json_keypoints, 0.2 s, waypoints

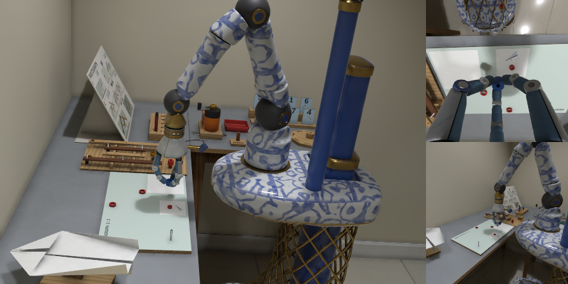R 362 89 86, 0 -1 -100, 52 86 -1, 16, tips 0 -14 146, 15 9 146, -14 8 146. Base. Camera 420 1538 862, -11 -91 -40, -99 7 10
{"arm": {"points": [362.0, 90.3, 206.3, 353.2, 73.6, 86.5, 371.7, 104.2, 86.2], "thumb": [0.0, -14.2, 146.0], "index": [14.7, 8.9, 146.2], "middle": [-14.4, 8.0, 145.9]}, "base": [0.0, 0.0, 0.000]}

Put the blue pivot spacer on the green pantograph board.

{"arm": {"points": [359.7, 144.4, 206.0, 353.9, 135.4, 86.0, 366.0, 152.6, 85.9], "thumb": [0.0, -6.4, 142.0], "index": [3.7, 3.0, 140.7], "middle": [-4.2, 2.7, 140.7]}, "base": [0.1, -0.1, 0.000]}
